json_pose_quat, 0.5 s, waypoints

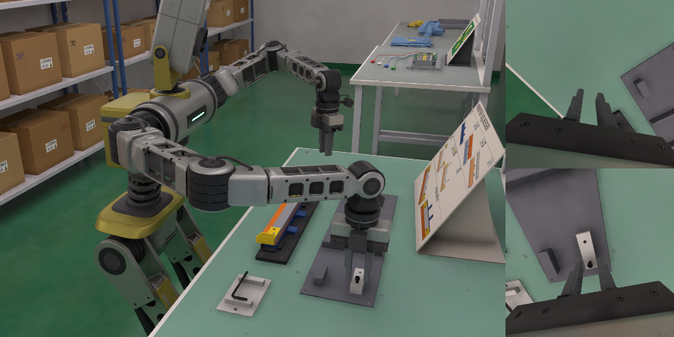R 561 -245 43, 0 0 -100, 100 -2 0, 26. L 389 294 104, 0 0 -100, 64 -77 0, 23. Base. Camera 652 -1183 650, -29 88 -38, 95 31 -1
{"right": {"position": [0.561, -0.245, 0.043], "rotation": [0.000, 0.713, 0.701, -0.002], "gripper": 0.026}, "left": {"position": [0.389, 0.294, 0.104], "rotation": [0.001, -0.940, -0.340, 0.001], "gripper": 0.023}, "base": [0.000, 0.000, 0.000]}

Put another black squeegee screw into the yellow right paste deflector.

{"right": {"rotation": [-0.001, 0.715, 0.699, -0.002], "gripper": 0.000}}
